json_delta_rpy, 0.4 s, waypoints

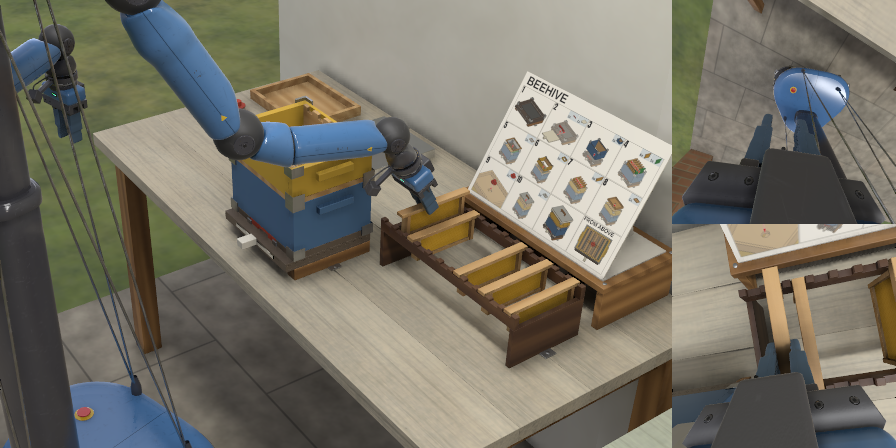R 599 -491 166, 45 -13 -88, -27 -96 0, 19. L 215 227 238, 0 1 -100, 0 -100 -1, 32. Base. Camera -1025 -1599 1381, 64 54 -54, 65 -76 1

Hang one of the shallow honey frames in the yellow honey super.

{"right": {"position": {"x": -14.0, "y": 57.9, "z": 133.6}, "grip": 0.00}, "left": {"position": {"x": -0.4, "y": 0.2, "z": 0.0}, "rotation": {"roll": -0.1, "pitch": 0.0, "yaw": 0.0}}, "base": {"forward": -0.1, "left": 0.2, "turn_left": 0.0}}
